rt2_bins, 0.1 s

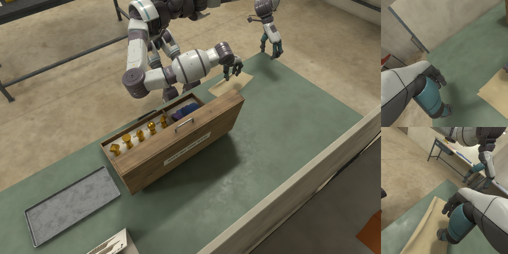R 631 43 81, 1 1 -100, -18 98 0, 46, tips 21 25 153, 30 91 155, 6 92 155. L 660 297 132, -1 0 -100, -100 -1 1, 60, tips 21 -18 153, 30 -98 155, 6 -99 155. Base. Camera 1421 -769 1056, -51 33 -79, 58 81 -4

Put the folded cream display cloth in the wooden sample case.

0 128 129 126 128 128 128 152 128 128 128 128 128 128 128 128 128 128 128 128 128 128 128 126 128 128 128 128 128 128 128 128 128 128 128 128
